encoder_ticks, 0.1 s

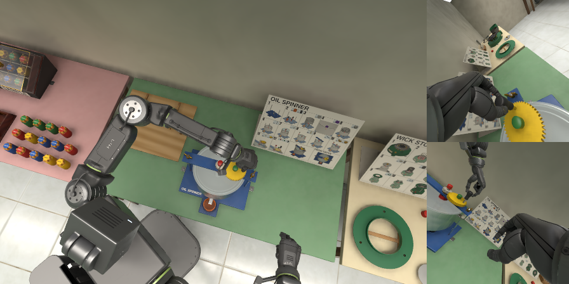R joints 128 102 -104 127 100 -56 -2, 423 -332 1148, 29 17 -94, 81 47 34, 15, tips 12 20 104, 13 59 106, 5 37 62, -8 34 55, -18 33 50. L joints 112 17 -102 90 95 -50 26, 532 -79 1109, 1 0 -100, -64 77 0, 10, tips 13 -22 104, 13 -52 105, 6 -38 53, -8 -35 47, -18 -35 43. Torso joints 735. Base. Camera 241 -163 2055, 27 24 -93, 72 -69 3
3503,3208,860,3496,3190,1415,2022,15,12,20,104,13,59,106,5,37,62,-8,34,55,-18,33,50,3321,2236,888,3072,3130,1474,2347,10,13,-22,104,13,-52,105,6,-38,53,-8,-35,47,-18,-35,43,735,0,0,2048

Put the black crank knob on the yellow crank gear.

3503,3208,859,3496,3190,1415,2022,15,12,20,104,13,59,105,5,37,62,-8,34,55,-18,33,49,3318,2237,886,3073,3126,1478,2348,0,14,-41,98,16,-34,98,6,-38,53,-8,-35,48,-18,-35,43,735,0,0,2048
